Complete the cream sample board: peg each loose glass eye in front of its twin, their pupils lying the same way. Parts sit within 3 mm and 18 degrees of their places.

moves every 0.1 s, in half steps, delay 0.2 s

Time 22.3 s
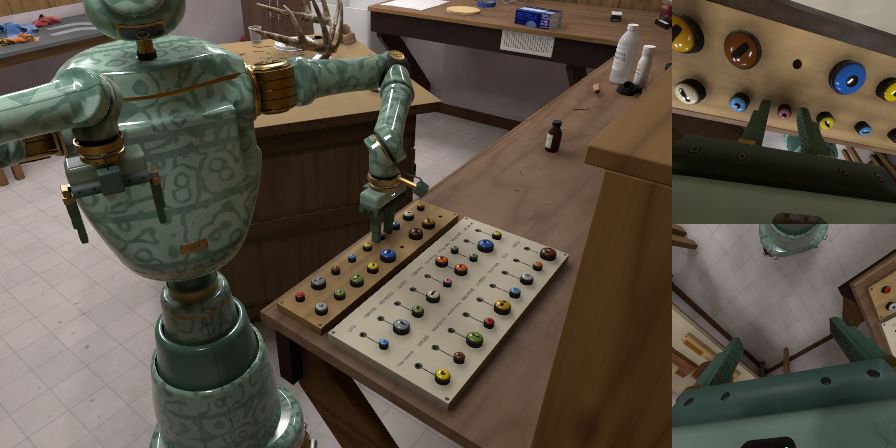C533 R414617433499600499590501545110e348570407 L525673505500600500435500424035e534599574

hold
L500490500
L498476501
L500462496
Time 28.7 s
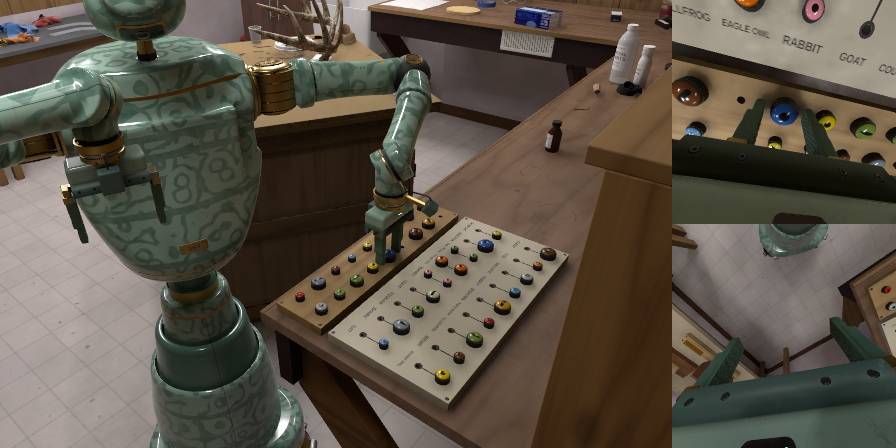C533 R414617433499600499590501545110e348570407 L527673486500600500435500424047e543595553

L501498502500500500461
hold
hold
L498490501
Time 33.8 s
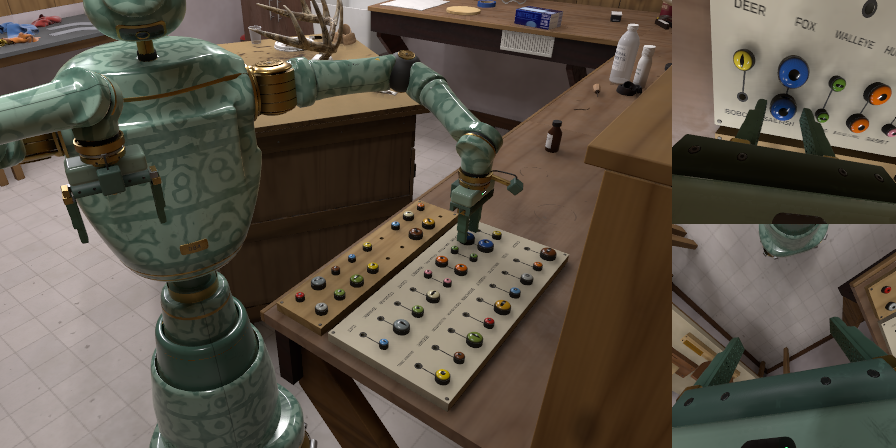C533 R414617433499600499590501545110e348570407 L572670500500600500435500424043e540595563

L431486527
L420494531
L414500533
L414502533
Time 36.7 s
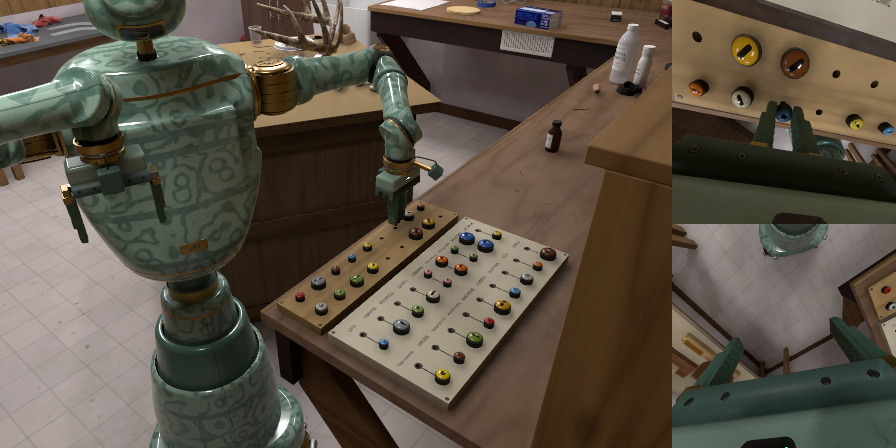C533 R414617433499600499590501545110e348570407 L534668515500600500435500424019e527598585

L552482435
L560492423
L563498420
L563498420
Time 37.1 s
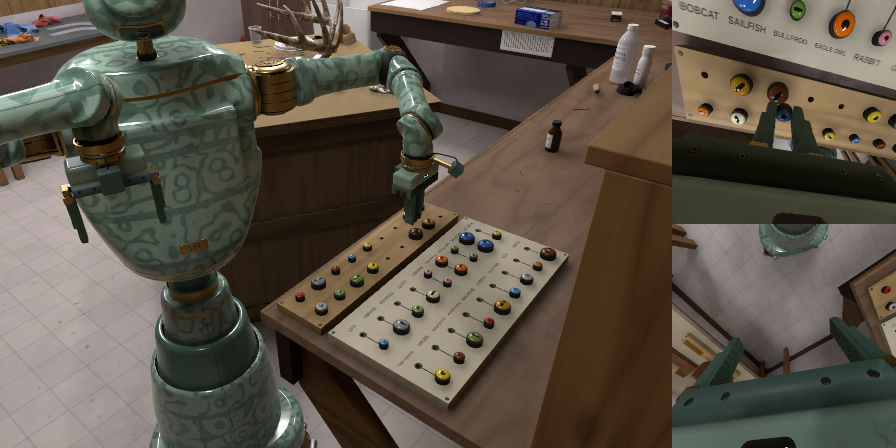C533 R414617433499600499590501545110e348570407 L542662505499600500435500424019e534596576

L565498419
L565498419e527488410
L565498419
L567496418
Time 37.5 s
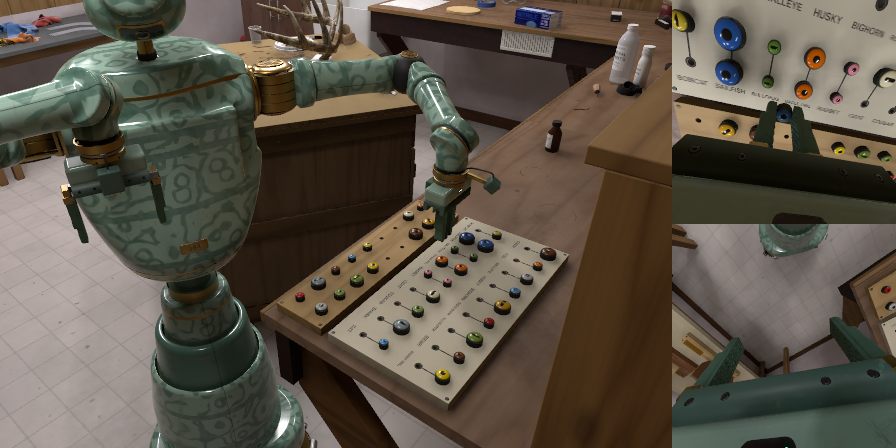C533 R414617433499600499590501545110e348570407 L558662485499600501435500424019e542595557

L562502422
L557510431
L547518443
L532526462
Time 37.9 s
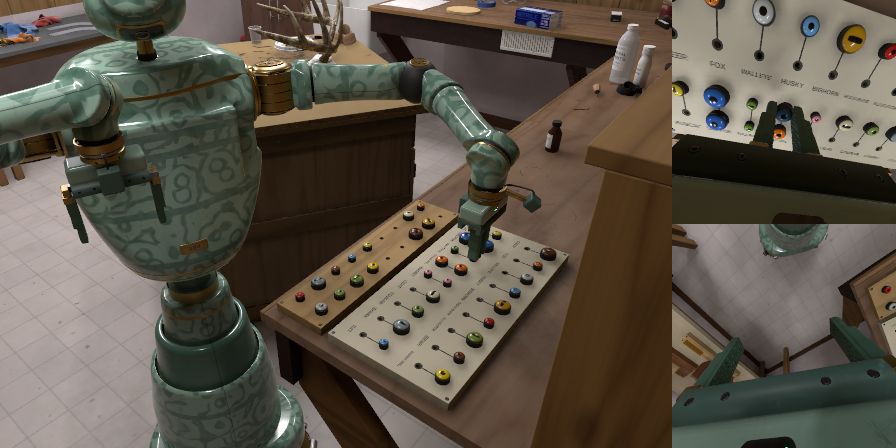C533 R414617433499600499590501545110e348570407 L571662468499600501435500424019e545593536

L520530479
L510526492
L503518501
hold
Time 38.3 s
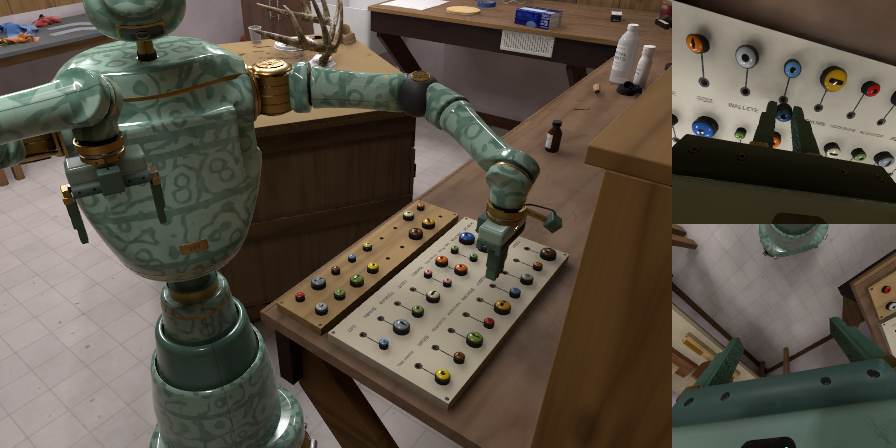C533 R414618433499600499590501545110e348570407 L577668460499600501435500424019e544595523

hold
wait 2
L500500500
L500502500
L500504500
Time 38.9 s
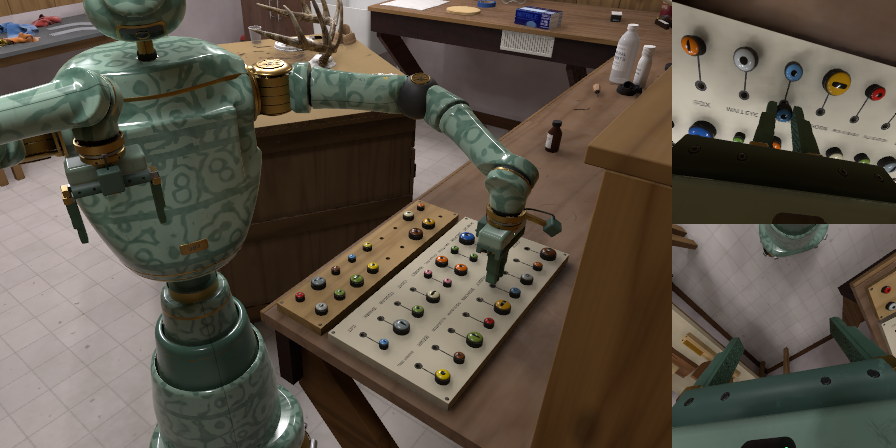C533 R414618433499600499590501544110e348570407 L577670460500600500435500424019e544596523

L500506500
L500508500
L500510500
L500510500
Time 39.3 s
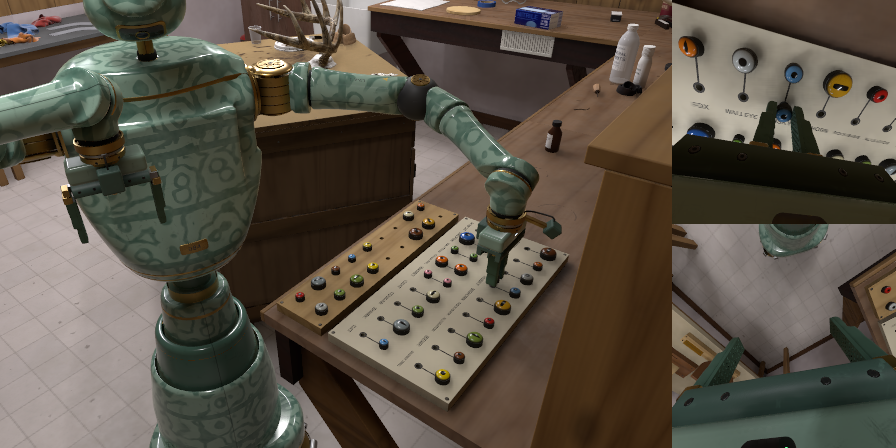C533 R414617433499600499590501545110e348570407 L577671460500600500435500424019e544597522

L501510502
L501510502
L500508500
hold
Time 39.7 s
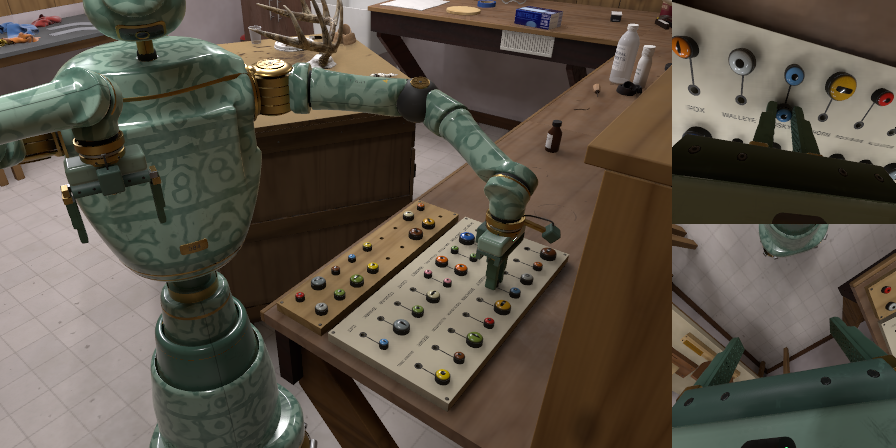C533 R414617433499600499590501545110e348570407 L577673460500600500435500424019e544598522

L500500500
hold
L500500500500500500512
hold
hold
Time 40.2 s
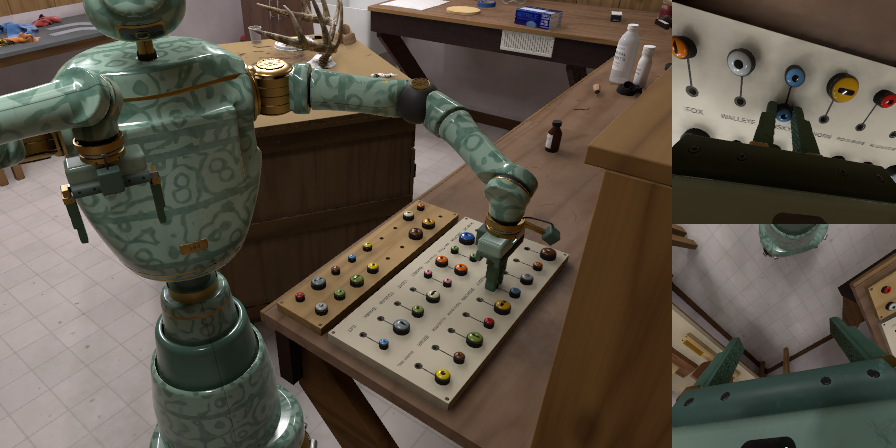C533 R414617433499600499590501545110e348570407 L577674460500600501435500424019e544599521

hold
hold
L499490503498502501500
L499476503498506501500
L493464503500514500500
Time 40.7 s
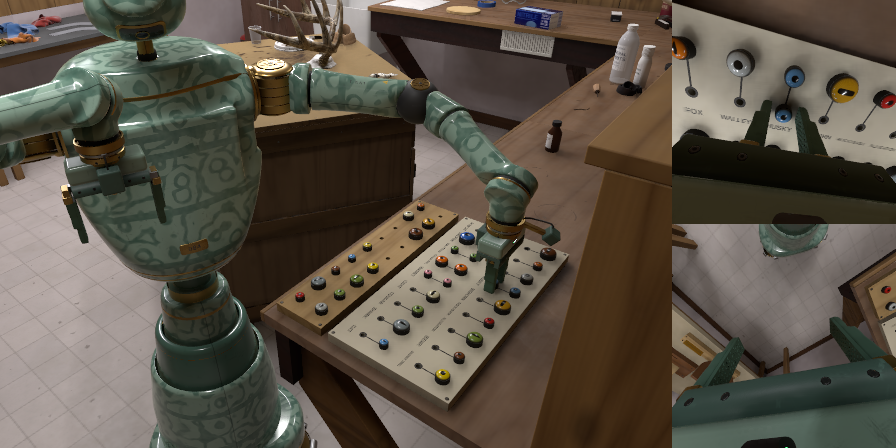C533 R414617433499600499590501544110e348570407 L577674460500600501435500424031e544599521

L483460505500522500500
L468464511500528500500
L450476520500534500500
L435486525500536500500
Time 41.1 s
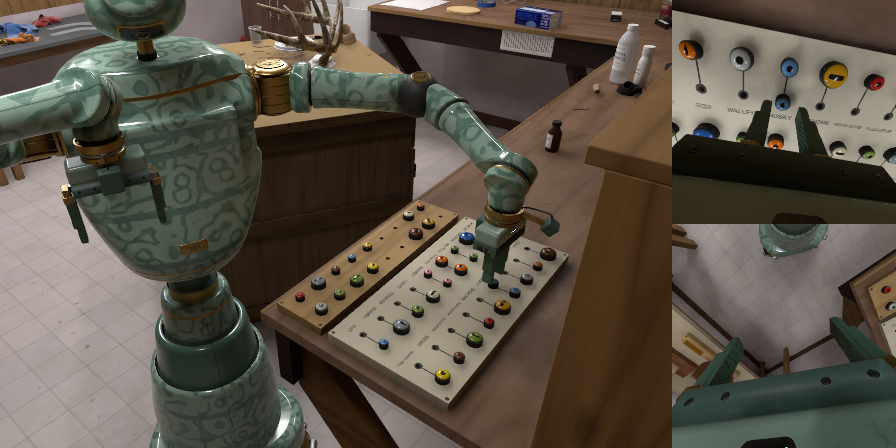C533 R414617433499600499590501545110e348570407 L576668461500600500428500431031e544595524

L427494527500536500500
L420498527500536500500
L418500528501536502500
L421502529503536501500
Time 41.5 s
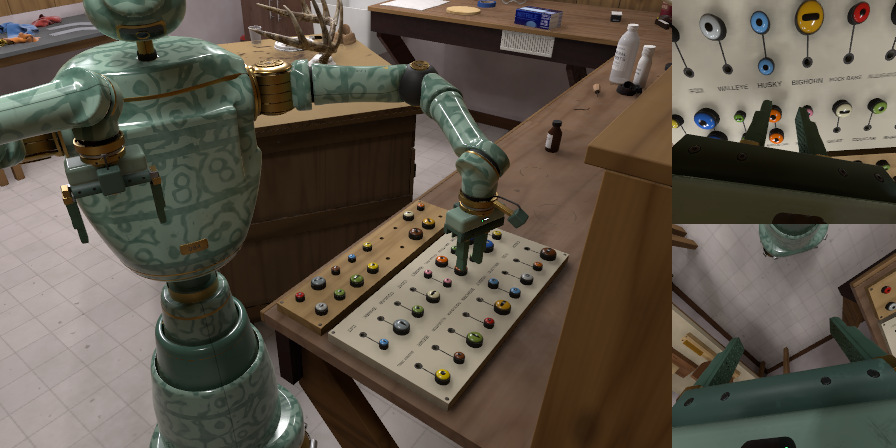C533 R414617433499600499590501545110e348570407 L563664465500600500413500451031e545593534

L421502529503536501500
L420500527501534502500
L420500527501534502500e499494524
L419500529501536502500
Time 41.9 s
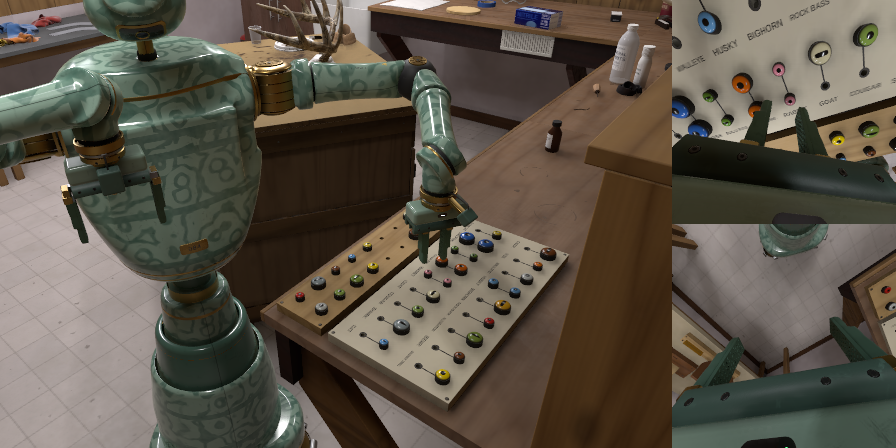C533 R414617433499600499590501544110e348570407 L548664470501600500404501473031e545593542

L419500529500536500500
L421502529500536500500
L421502529501536502500
L424506525503536501500
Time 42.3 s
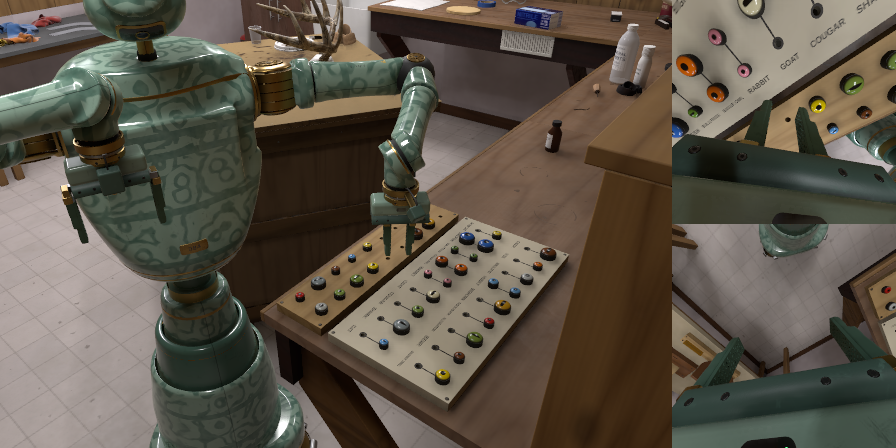C533 R414617433499600499590501544110e348570407 L529664477501600500400501503031e544593546

L431512522503536501500
L447522519501532502500
L463530515501528502500
L480532508500520500500
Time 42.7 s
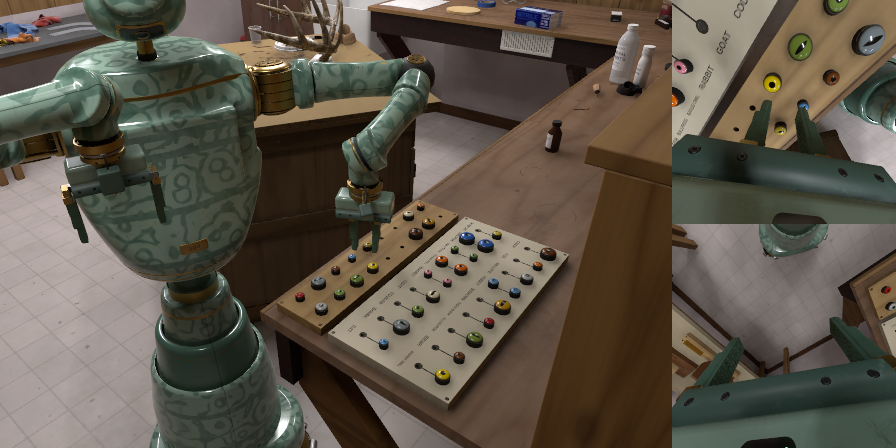C533 R414617433499600499590501544110e348570407 L514665482501600500404501527031e544594545

L493528503
L498518501
hold
hold
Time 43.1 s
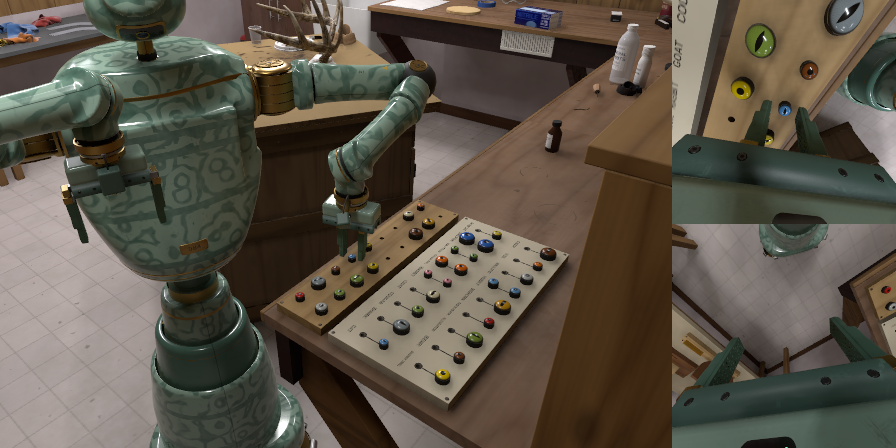C533 R414617433499600499590501545110e348570407 L507672484500600500410500543031e545596543

hold
L499502498
L497504499
hold
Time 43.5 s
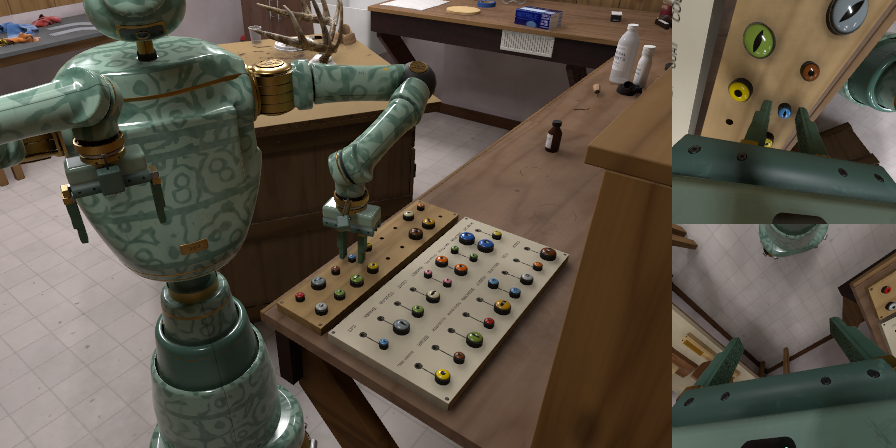C533 R414617433499600499590501545110e348570407 L507673484500600500410500543031e545596543

hold
hold
L500500500500500500469
hold
hold
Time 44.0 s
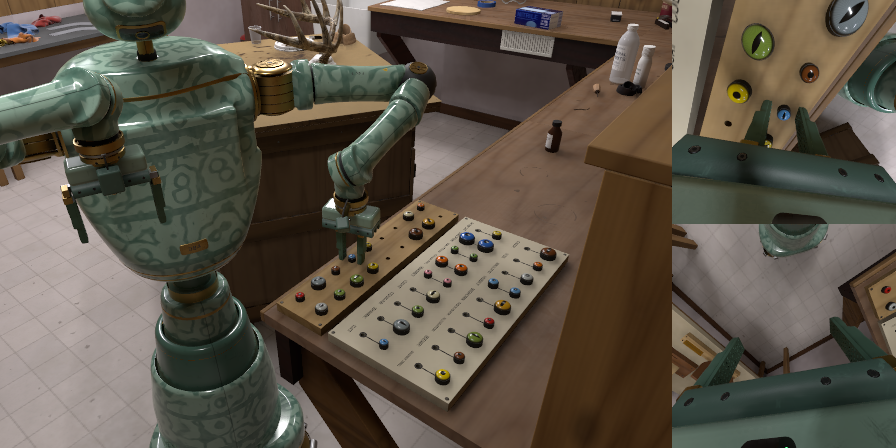C533 R414617433499600499590501545110e348570407 L507673484500600500410500543031e545596542

hold
L499490503500498500500
L499474503500494500500
L499460496500488500500
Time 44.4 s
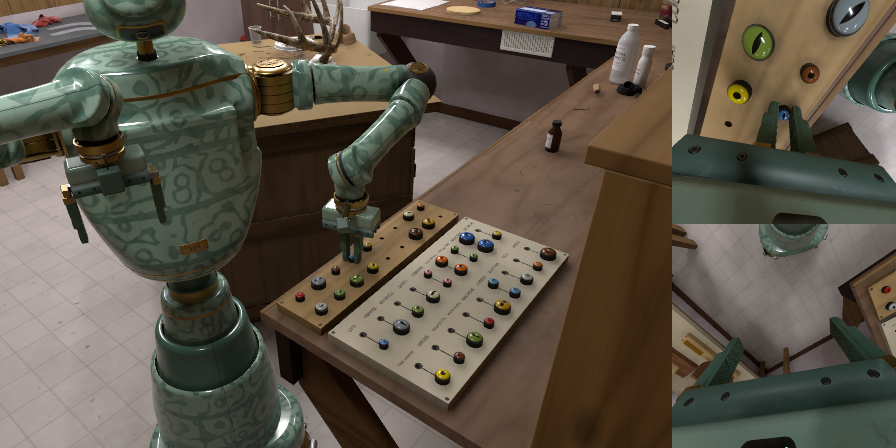C533 R414617433499600499590501545110e348570407 L507673484500600500410500543015e545596542

L498454490500480500500
L499460477500472500500e502484482
L502470461500468500500e503480463
L504482449500466500500e503486452
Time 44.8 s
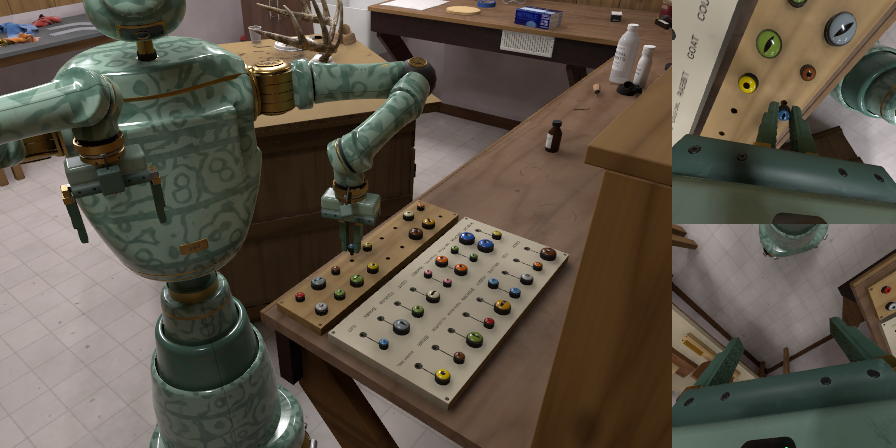C533 R414617433499600499590501545110e348570407 L507666483500600500406500535015e545594543

L503492441500464500500e500496444
L503496437500464500500
L504498438498464501500
L504500438498464501500
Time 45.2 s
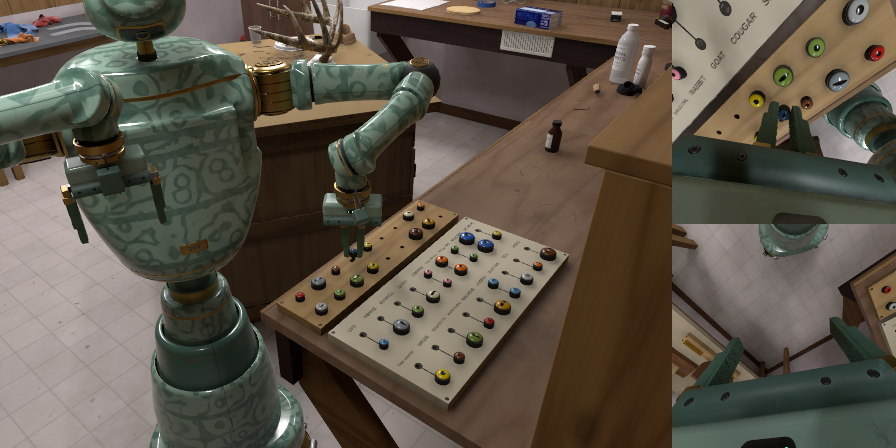C533 R414617433499600499590501545110e348570407 L508662471500600501400500506015e545592533

L503500437499466498500
L503500437499466498500
L504498438498464501500
L504498438498464501500
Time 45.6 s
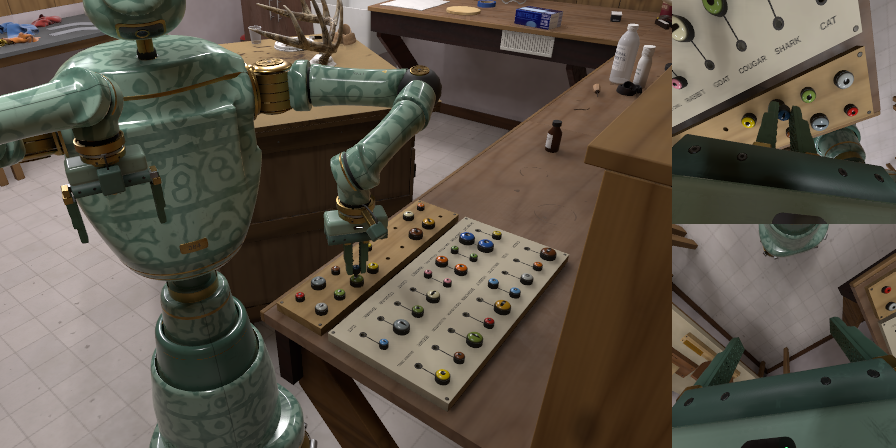C533 R414618433499600499590501545110e348570407 L508662457500600501402500480015e544592521

L504498438499466498500
L503498437499466498500
L504498438498466501500
L503502441498464501500
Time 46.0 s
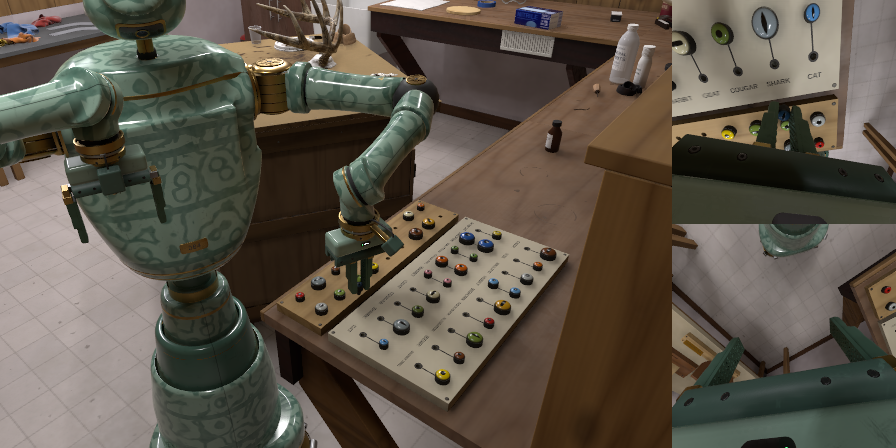C533 R414617433499600499590501545110e348570407 L509662444500600501411500455015e541593509

L503508447499464498500
L502518456499468498500
L503526469497472499500
L502530484497480499500
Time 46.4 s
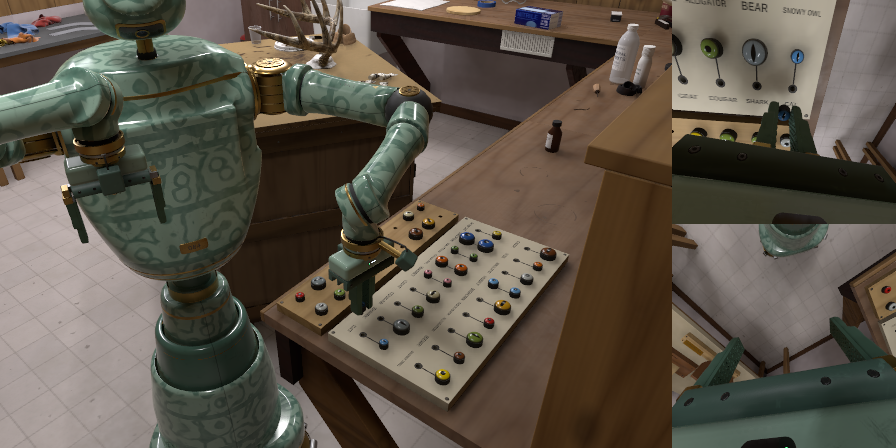C533 R414617433499600499590501545110e348570407 L510663431500600501426500433015e536595499

L500526496
L500516500500498500500
hold
hold
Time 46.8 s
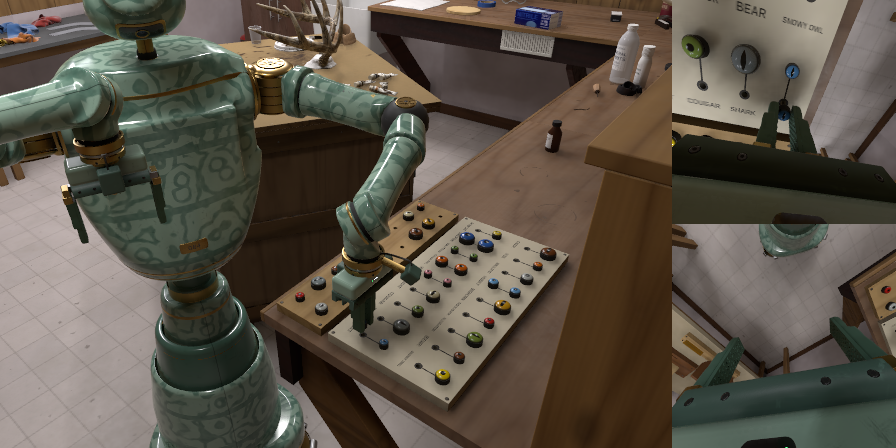C533 R414617433499600499590501545110e348570407 L510669428500600500435500424015e534599495

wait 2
L500500500
L500504500
L501506502
L501508502
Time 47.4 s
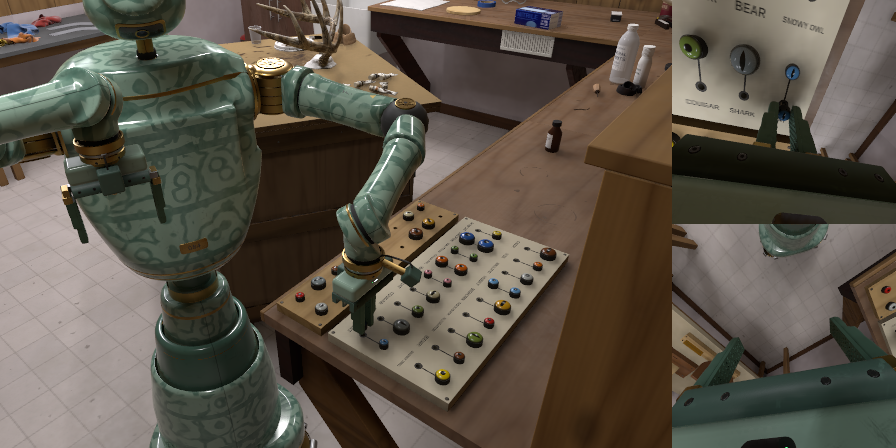C533 R414617433499600499590501545110e348570407 L510670428500600500435500424015e534600495

L500510500
L500512500
L500510500
L500510500
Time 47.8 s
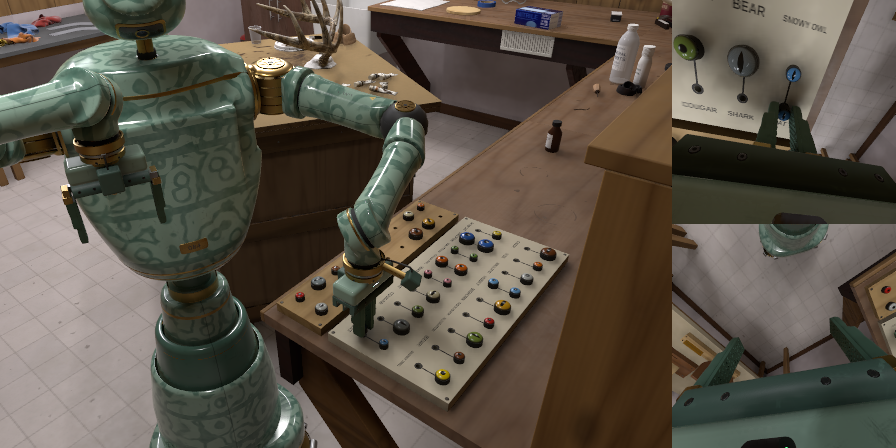C533 R414617433499600499590501545110e348570407 L511672428500600500435500424015e534601495

L501510502
hold
hold
L500500500500500500524
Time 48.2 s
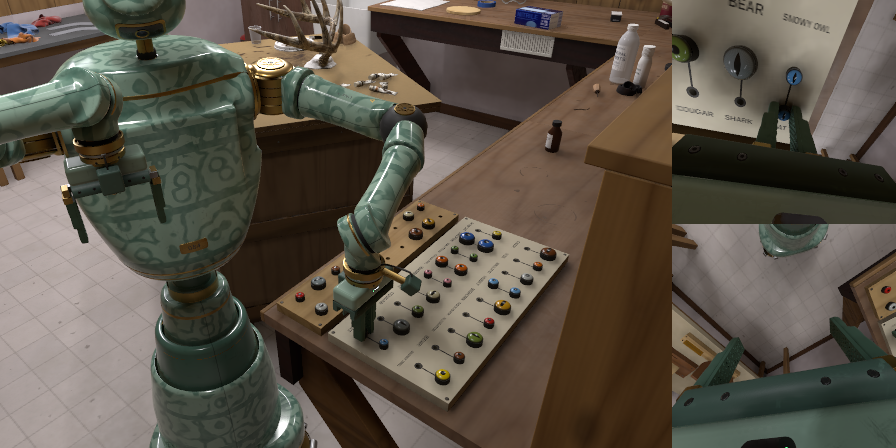C533 R414617433499600499590501545110e348570407 L511674428500600500435500424015e533602495

hold
hold
L498500501
hold
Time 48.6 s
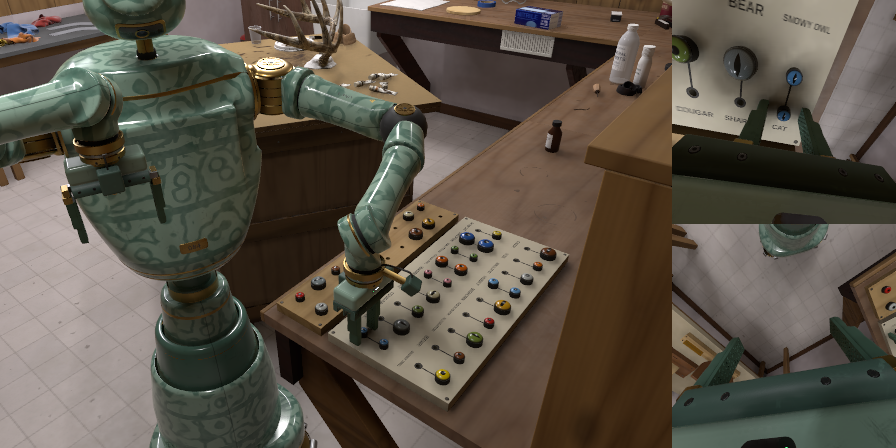C533 R414618433499600499590501545110e348570407 L511674428500600500435500424039e533602495

L498490501
L500476500
L494466507
L482464515
L467468530
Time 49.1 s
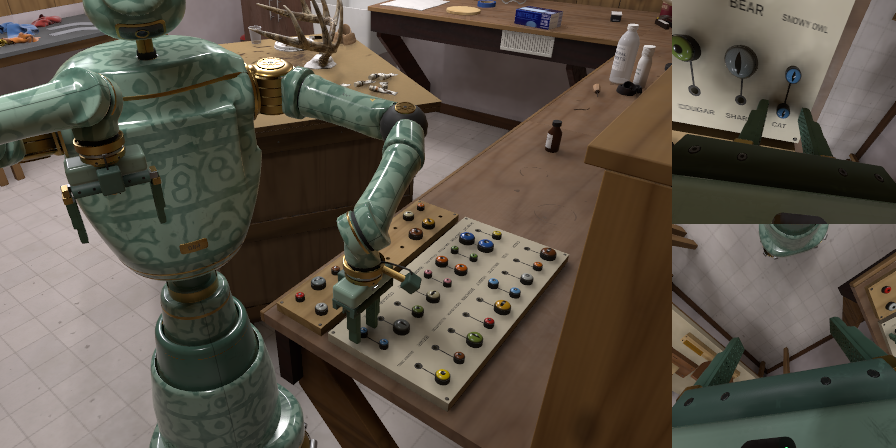C533 R414618433499600499590501545110e348570407 L511672428500600500435500424039e534601495

L449478546500498500500
L439492554
L436506555
L445520547
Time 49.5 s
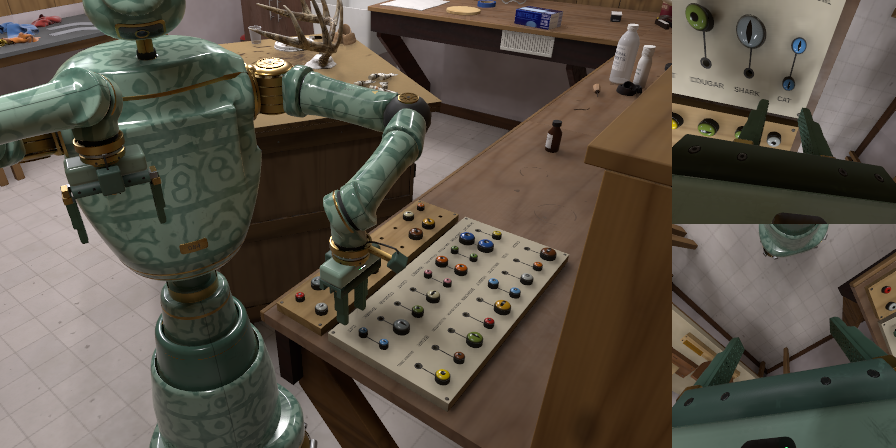C533 R414618433499600499590501545110e348570407 L505666432500600500435500424039e536598498

L461532532
L479534517
L492528507e498508494
L499518503e499502496
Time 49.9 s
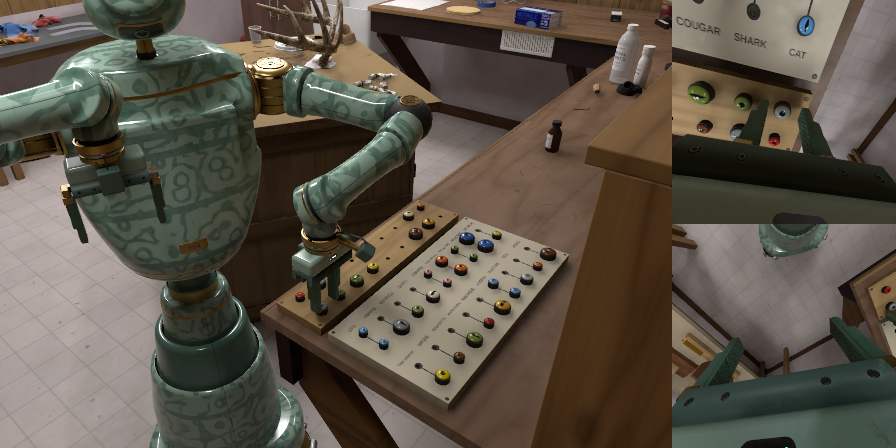C533 R414617433499600499590501545110e348570407 L492669443500600499435499424039e536601500

hold
hold
hold
L500500500500500500461
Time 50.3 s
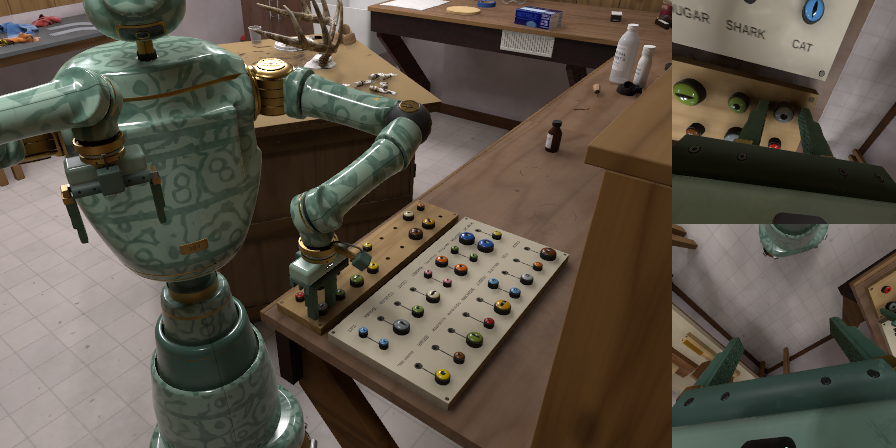C533 R414617433499600499590501544110e348570407 L491673444500600500435500424039e536602500

hold
hold
hold
hold
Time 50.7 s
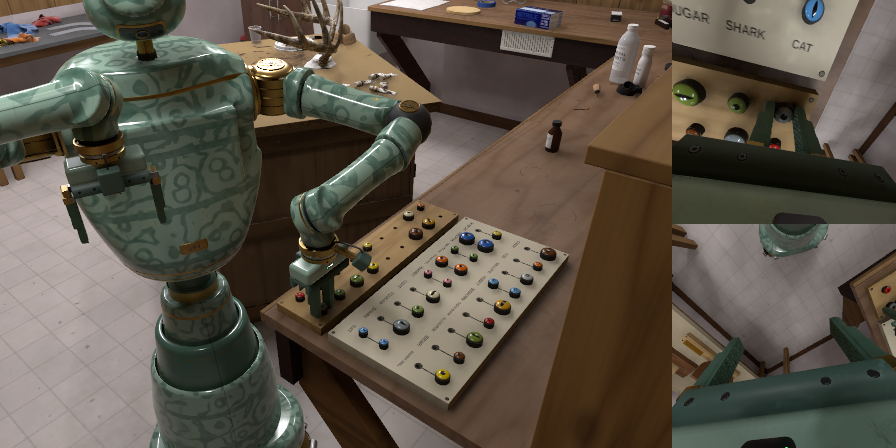C533 R414618433499600499590501545110e348570407 L491674444500600500435500424024e536602500

L498488501
L499472503
L508460503
L520454507
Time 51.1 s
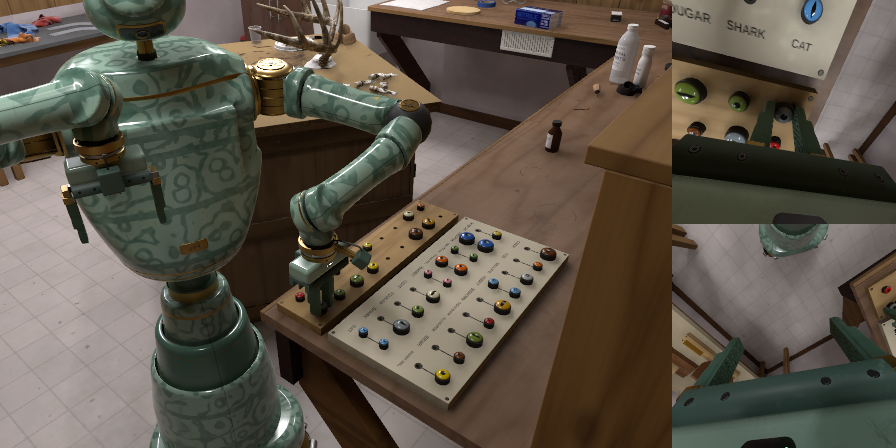C533 R414618433499600499590501545110e348570407 L491672444500600500435499424023e536602500

L544458513
L568470521
L587484526
L599494528
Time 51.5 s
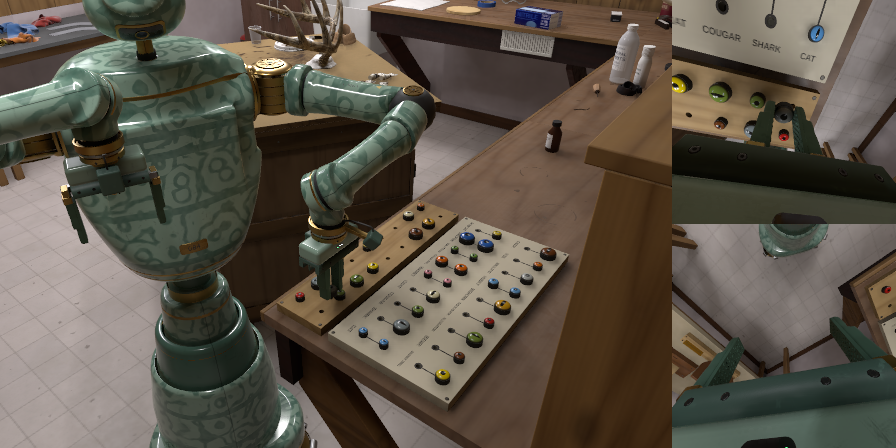C533 R414618433499600499590501545110e348570407 L498663446500600500435499424023e539597504

L604498530
L606498529
L604500530
L604500530
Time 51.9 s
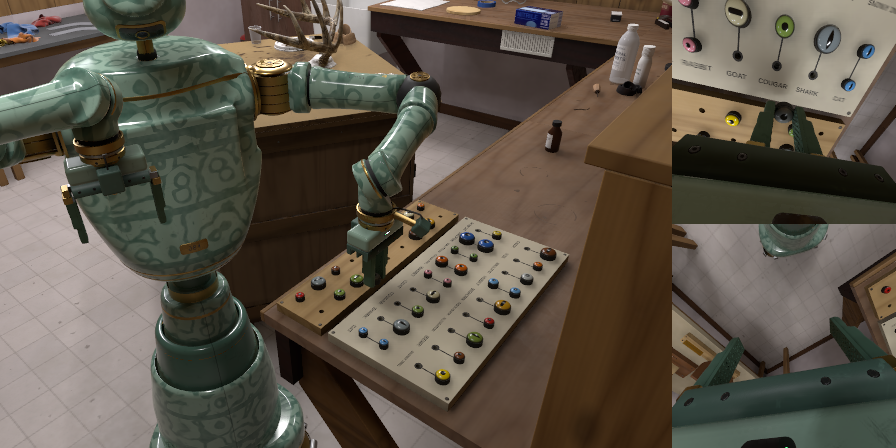C533 R414618433499600499590501545110e348570407 L517662451499600500435500424023e543595519

L606498529
L606498529
L604500530
L604500530
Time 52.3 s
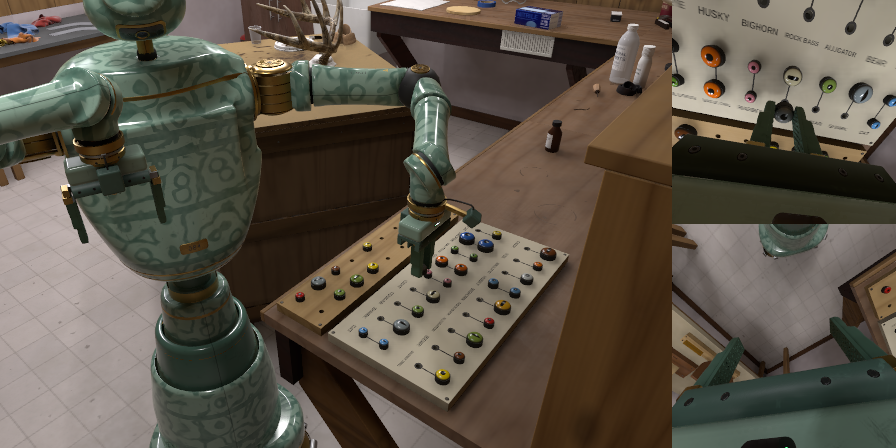C533 R414617433499600499590501545110e348570407 L543662459500600500435500424023e545594529

L606498529498500501500
L606498529
L601504527
L591510524
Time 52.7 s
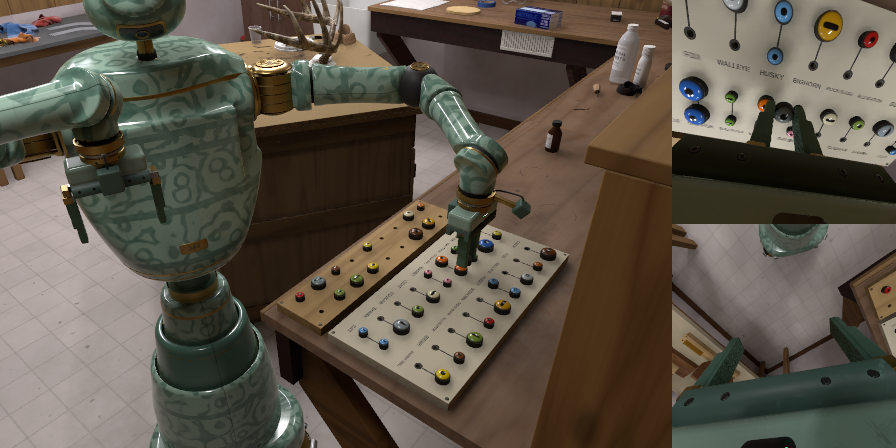C533 R414617433499600499590501545110e348570407 L563662464499600500435499424023e545594534

L571518517
L549526511
L526528505
L509524501
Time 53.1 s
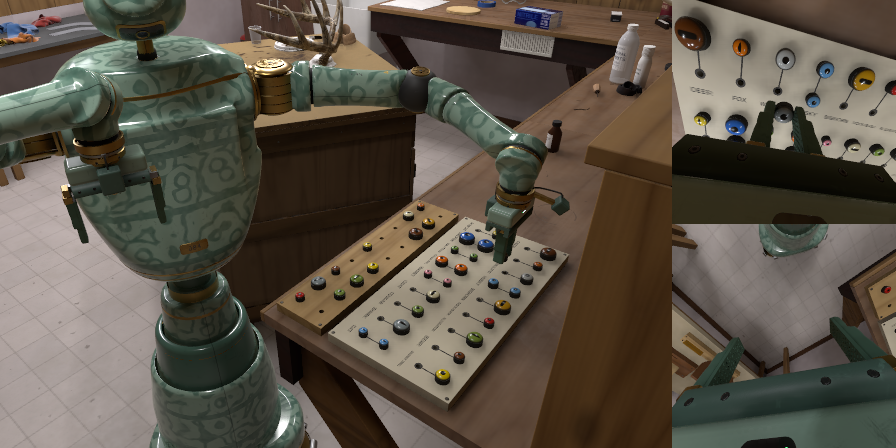C533 R414617433499600499590501545110e348570407 L584665470499600500435499424023e545596530

L500516500499500498500
hold
hold
hold
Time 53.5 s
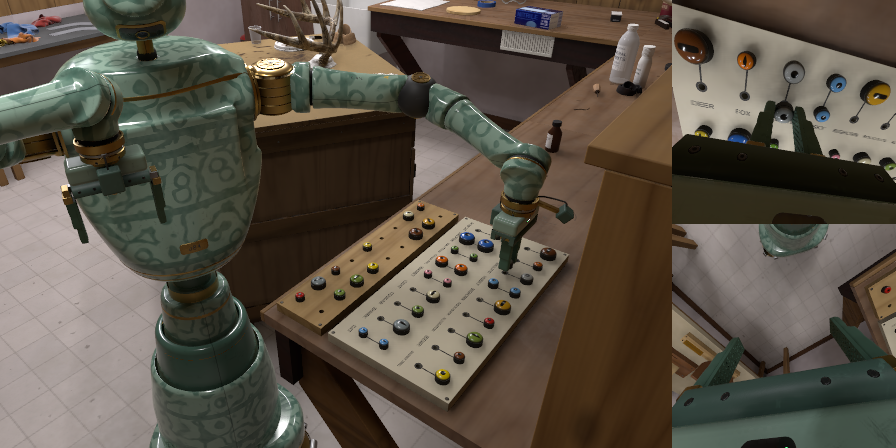C533 R414617433499600499590501545110e348570407 L586670471500600500435500424023e545598528

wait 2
L500500500
L500504500
L500508500
L500510500
L498510501
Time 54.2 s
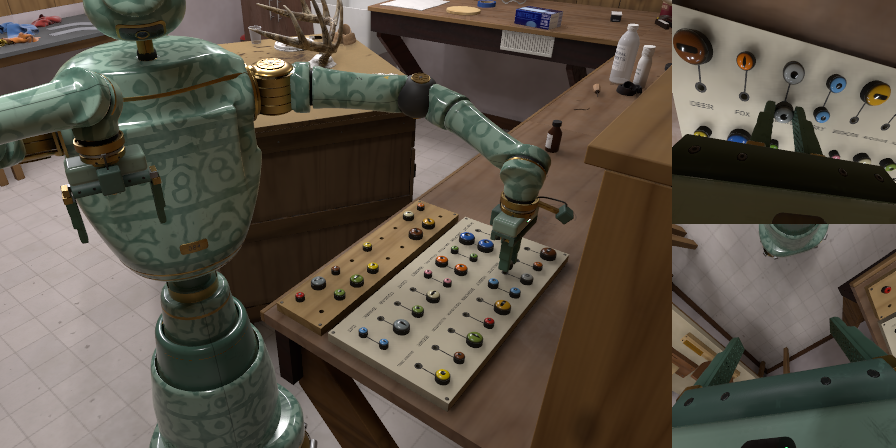C533 R414617433499600499590501545110e348570407 L586670471500600500435500424023e545598528

L500510500
L500510500
L500510500
hold
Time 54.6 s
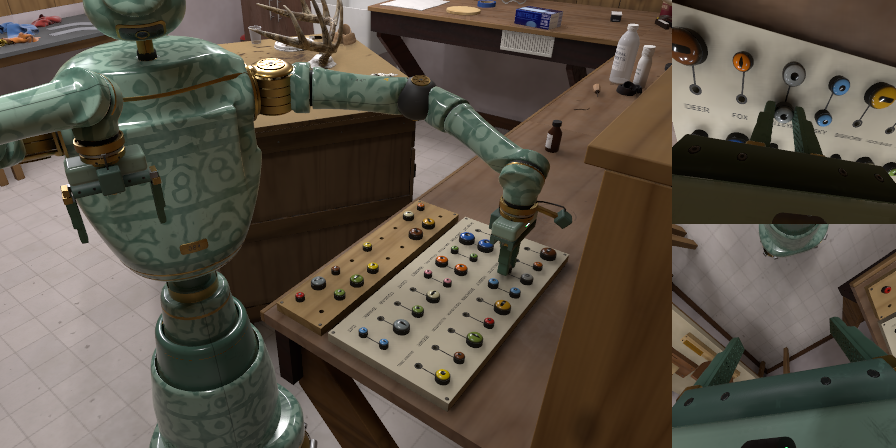C533 R414617433499600499590501545110e348570407 L586672471500600500435500424023e544599527

L500502500
hold
hold
L501502502500500500524
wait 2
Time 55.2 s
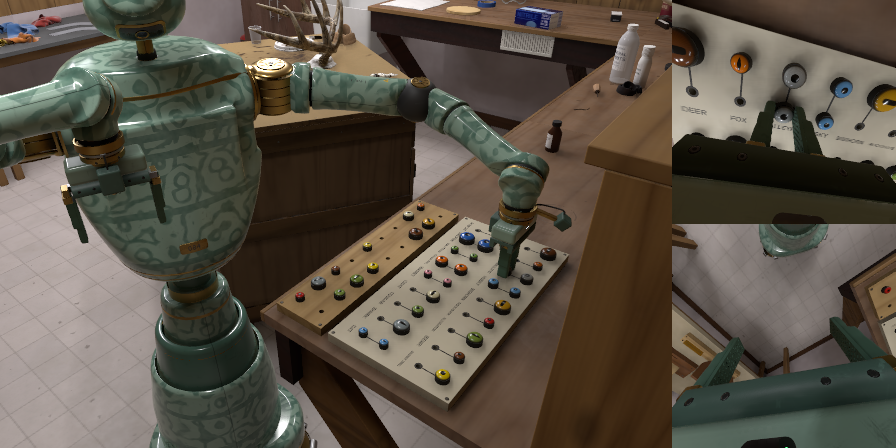C533 R414617433499600499590501545110e348570407 L586674471500600500435500424023e544600527

hold
L498494501500498500500
L498482501500496500500
L497470503500490500500
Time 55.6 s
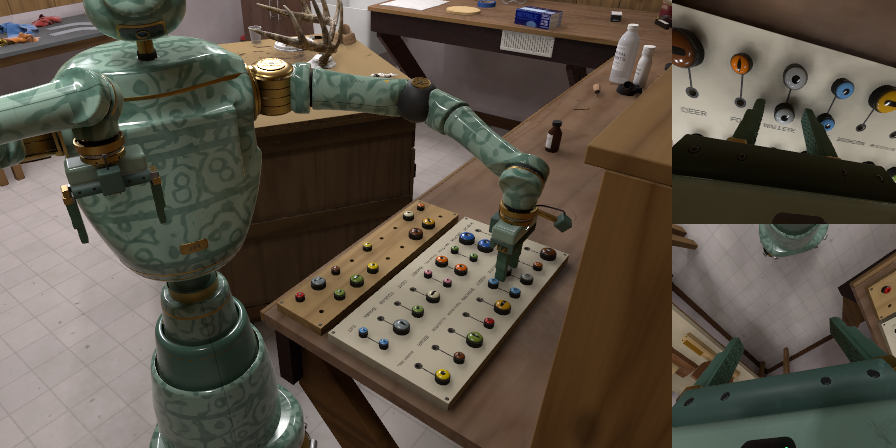C533 R414618433499600499590501545110e348570407 L586674471500600500435500424047e544600527

L489462511500482500500e503476525
L476464520500476500500
L458472536500470500500
L444482548501468502500
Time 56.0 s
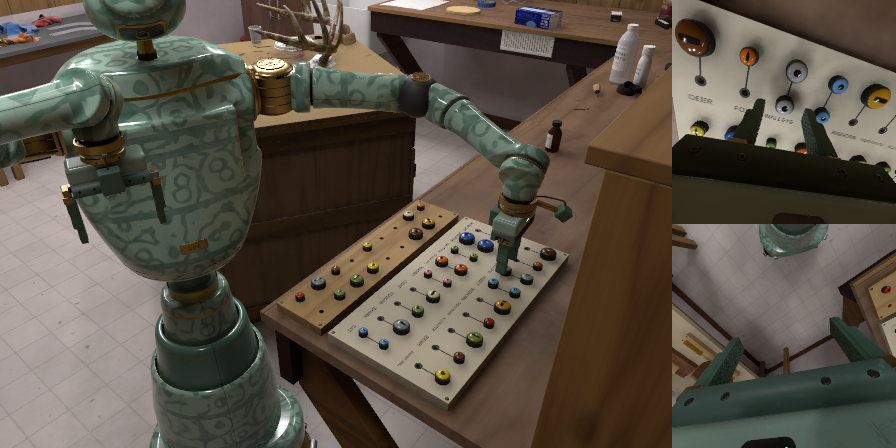C533 R414618433499600499590501545110e348570407 L586670471500600500440500420047e545597530

L433492559501466502500
L426498563501466502500
L425500566501466502500
L427500565501466502500
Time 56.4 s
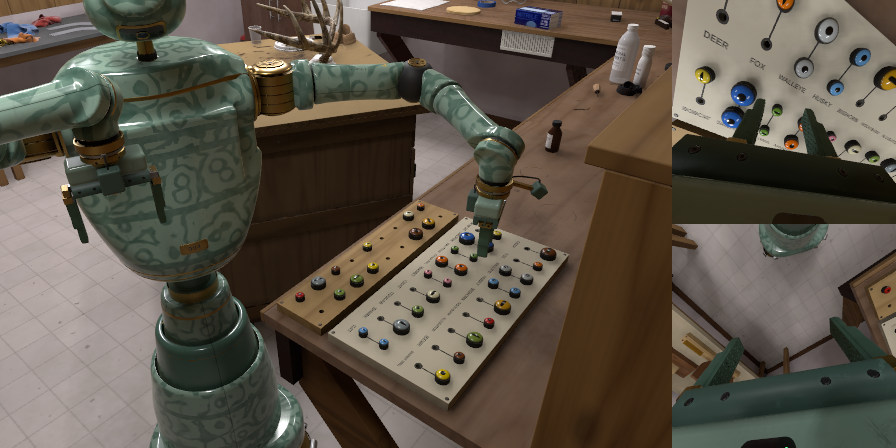C533 R414617433499600499590501545110e348570407 L574665481500600500462500408047e544595546

L426502563501466502500
L426504563501466502500
L433510559501466502500
L442518550501468502500
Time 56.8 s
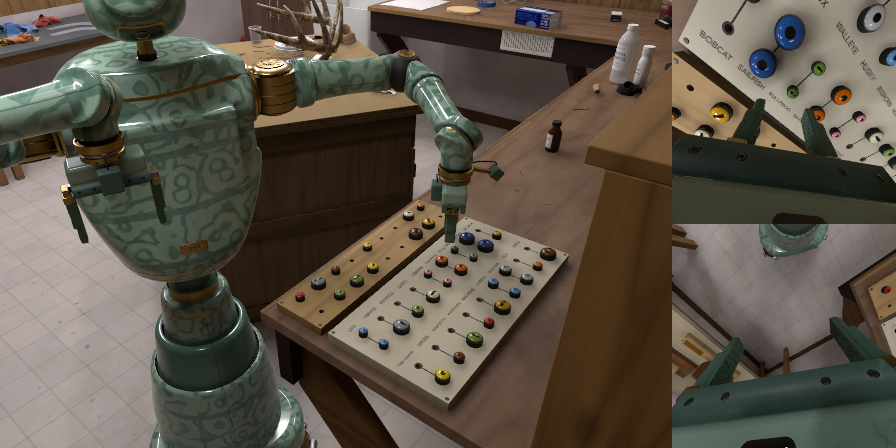C533 R414617433499600499590501544110e348570407 L558664494501600499487499401047e540595564

L458528536503472501500
L474532521501478502500
L488530509501488502500
L497522503
